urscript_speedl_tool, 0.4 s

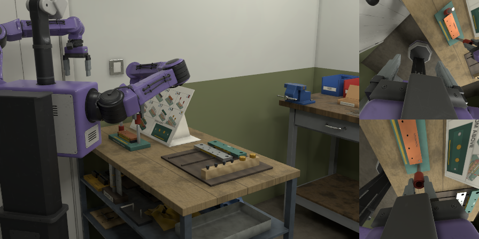R -202 464 1815, 0 100 0, 83 0 55, 27. L -474 260 1834, 0 100 0, 97 0 -23, 94. Base. Camera 621, 0 26 97, 100 1 0

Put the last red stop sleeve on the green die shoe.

speedl(in_tool([-0.004, -0.001, 0.079, 0.01, -0.02, 0.00]), a=5) # right
rq_move(255) # right
speedl(in_tool([0.000, 0.000, 0.000, 0.00, 0.00, 0.00]), a=5) # left
rq_move(0) # left
set_base([0.000, 0.000, 0.000])
